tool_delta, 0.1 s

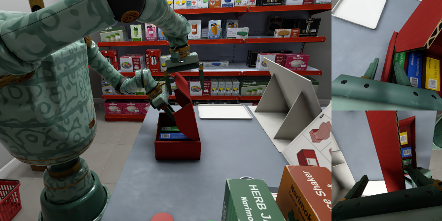R 68 237 711, 16 99 0, -99 16 3, 108. L 21 392 806, 57 82 -2, 0 -2 -100, 44. Base. Camera 1301, -1 41 91, 100 3 0

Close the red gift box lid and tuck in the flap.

R500500500 L504500462500500500503 B500500500
